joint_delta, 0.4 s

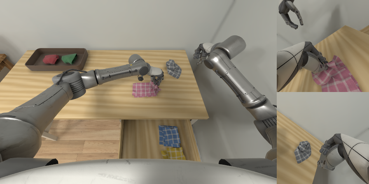R joints 25 48 -21 112 28 -73 39, 681 -355 1043, 17 0 -98, 98 0 17, 28, tips 15 29 134, 25 73 136, 7 73 135, -11 73 131. L joints 57 19 -68 81 74 -42 -21, 624 -130 889, 2 -15 -99, -13 98 -15, 0, tips 17 -40 135, 25 -56 136, 6 -57 137, -11 -52 131. Torso joints 834. Base. Head 0 56. Camera 128 -2 1520, 56 0 -83, 0 -100 0

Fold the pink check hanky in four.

R500500500500500500500499t500500500i500500501r500500500 L467557543550582517404500t502482494i498511496m500506497r500500500 B500500500
